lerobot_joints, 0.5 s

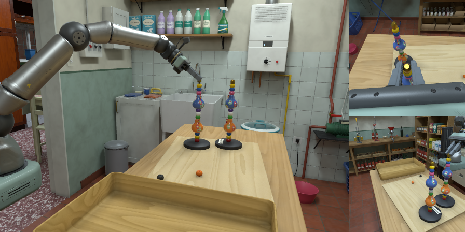R joints 43 39 13 59 -53 54 -113, 574 -540 324, 13 -76 -63, -99 -17 -1, 17. Torso joints 508. Camera -515 -803 406, 92 32 -22, 33 -94 2
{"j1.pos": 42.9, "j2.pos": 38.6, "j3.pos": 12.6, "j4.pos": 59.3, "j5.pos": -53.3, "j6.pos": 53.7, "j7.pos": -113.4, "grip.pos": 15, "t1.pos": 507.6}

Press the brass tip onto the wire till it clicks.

{"j1.pos": 42.9, "j2.pos": 39.2, "j3.pos": 12.4, "j4.pos": 59.8, "j5.pos": -53.4, "j6.pos": 53.2, "j7.pos": -112.9, "grip.pos": 0, "t1.pos": 507.0}
